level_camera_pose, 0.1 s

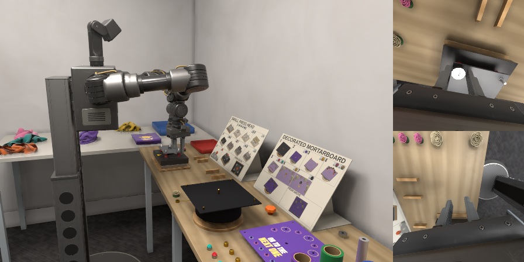R -85 444 1433, 0 100 0, -84 0 -55, 29. L -133 499 1763, 0 100 0, 34 0 -94, 38. Base. Camera 611, 0 23 97, 100 -1 0
R479611608500600500416500445029 L467625691500600500534500406038 B500500500

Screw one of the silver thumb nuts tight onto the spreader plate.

L467625691500600500576500435038
